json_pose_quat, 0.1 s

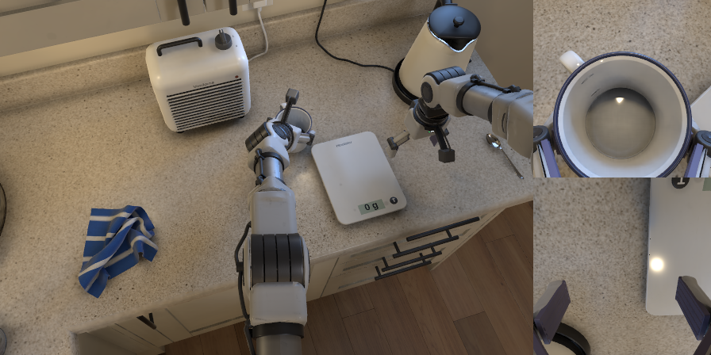R 679 -249 89, 0 0 -100, 0 100 0, 96. L 832 -18 45, 52 -46 -72, -67 -74 0, 80. Camera 262 216 992, 43 -12 -89, -28 -96 0
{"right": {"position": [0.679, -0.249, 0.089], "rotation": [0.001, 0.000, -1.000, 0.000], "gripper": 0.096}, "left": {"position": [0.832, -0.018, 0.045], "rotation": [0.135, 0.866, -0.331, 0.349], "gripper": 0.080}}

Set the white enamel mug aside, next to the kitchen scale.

{"right": {"position": [0.680, -0.249, 0.089]}, "left": {"position": [0.832, -0.019, 0.043], "gripper": 0.071}}
